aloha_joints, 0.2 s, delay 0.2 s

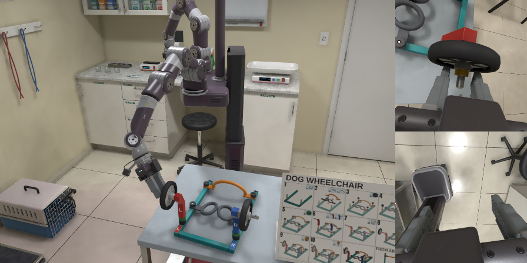R joints 42 -2 36 112 0 35 -42, 279 -386 334, 0 0 -100, 0 -100 0, 94. L joints 67 57 47 31 -54 49 138, 142 730 166, -51 38 -77, 30 92 25, 36. Torso joints 917. Base. Camera -97 1684 898, 9 -89 -44, -100 -9 -2
[1.168, 0.987, 0.827, 0.537, -0.945, 0.860, 2.414, 0.38, 0.737, -0.029, 0.622, 1.947, -0.001, 0.602, -0.736, 1.00, 0.917, 0.000, 0.000, 0.000]

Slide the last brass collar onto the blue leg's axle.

[1.155, 0.952, 0.844, 0.555, -0.941, 0.869, 2.421, 0.38, 0.738, -0.028, 0.622, 1.946, -0.001, 0.602, -0.737, 1.00, 0.917, 0.000, 0.000, 0.000]
